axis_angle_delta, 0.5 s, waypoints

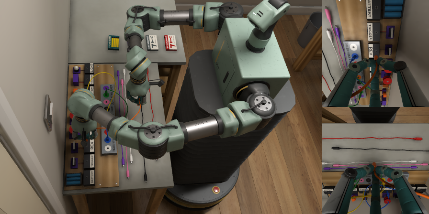R 411 0 151, -7 2 -100, 50 87 -2, 0, tips 0 -12 147, 5 5 146, -4 4 145. L 623 140 122, 1 3 -100, 86 51 2, 1, tips 0 12 147, 5 -4 145, -5 -4 145. Base. Camera 534 718 1297, -16 -51 -85, -99 10 12

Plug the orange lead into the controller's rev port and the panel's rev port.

right position: 0.0 0.0 0.0; gripper: 0.0; thumb: 0.0 1.4 -0.7; index: -1.4 -1.0 -1.0; middle: 1.2 -0.9 -0.9
left position: 0.0 -0.1 -1.1; rotation: -0.72 0.65 -0.25 0.3; gripper: 0.0; thumb: 0.0 -1.4 -0.8; index: -1.4 1.0 -1.0; middle: 1.5 1.0 -1.0
base: 0.0 0.0 0.0
